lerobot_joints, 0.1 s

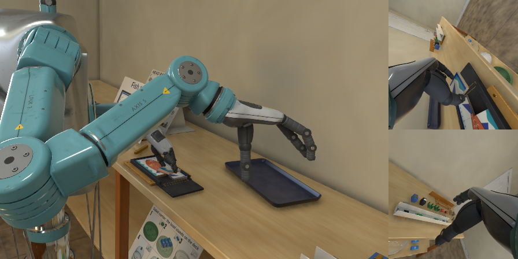R joints -21 61 39 134 36 -71 35, 411 -480 333, 36 -22 -91, 89 -21 40, 96, tips 15 -12 123, 21 106 124, 4 106 125. L joints 10 34 -38 119 27 -57 -26, 391 115 74, 37 10 -93, -39 92 -6, 32, tips 15 -15 124, 14 -79 125, 7 -45 63. Torso joints 438. Base. Camera 57 -991 572, 34 89 -29, 94 -33 7
{"right_j1.pos": -21.0, "right_j2.pos": 61.4, "right_j3.pos": 38.8, "right_j4.pos": 134.1, "right_j5.pos": 35.9, "right_j6.pos": -70.9, "right_j7.pos": 35.4, "right_grip.pos": 100, "right_thumb_x.pos": 15.1, "right_thumb_y.pos": -12.0, "right_thumb_z.pos": 123.1, "right_index_x.pos": 21.2, "right_index_y.pos": 105.7, "right_index_z.pos": 124.2, "right_middle_x.pos": 4.1, "right_middle_y.pos": 106.3, "right_middle_z.pos": 125.3, "left_j1.pos": 10.2, "left_j2.pos": 33.5, "left_j3.pos": -38.3, "left_j4.pos": 119.5, "left_j5.pos": 27.1, "left_j6.pos": -56.7, "left_j7.pos": -25.9, "left_grip.pos": 34, "left_thumb_x.pos": 14.6, "left_thumb_y.pos": -14.6, "left_thumb_z.pos": 124.1, "left_index_x.pos": 14.4, "left_index_y.pos": -79.1, "left_index_z.pos": 125.2, "left_middle_x.pos": 6.7, "left_middle_y.pos": -44.8, "left_middle_z.pos": 62.7, "t1.pos": 438.3, "forward.pos": 0.0, "left.pos": 0.0, "turn_left.pos": 0.0}

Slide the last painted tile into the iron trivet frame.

{"right_j1.pos": -21.0, "right_j2.pos": 61.3, "right_j3.pos": 38.8, "right_j4.pos": 134.1, "right_j5.pos": 35.9, "right_j6.pos": -70.9, "right_j7.pos": 35.4, "right_grip.pos": 100, "right_thumb_x.pos": 15.0, "right_thumb_y.pos": -12.0, "right_thumb_z.pos": 123.1, "right_index_x.pos": 21.2, "right_index_y.pos": 105.6, "right_index_z.pos": 124.3, "right_middle_x.pos": 4.0, "right_middle_y.pos": 106.3, "right_middle_z.pos": 125.3, "left_j1.pos": 15.4, "left_j2.pos": 28.8, "left_j3.pos": -43.6, "left_j4.pos": 115.1, "left_j5.pos": 25.7, "left_j6.pos": -58.9, "left_j7.pos": -29.8, "left_grip.pos": 18, "left_thumb_x.pos": 15.5, "left_thumb_y.pos": -28.1, "left_thumb_z.pos": 122.2, "left_index_x.pos": 15.8, "left_index_y.pos": -65.4, "left_index_z.pos": 123.4, "left_middle_x.pos": 6.7, "left_middle_y.pos": -44.9, "left_middle_z.pos": 62.7, "t1.pos": 438.3, "forward.pos": 0.0, "left.pos": 0.2, "turn_left.pos": 0.0}
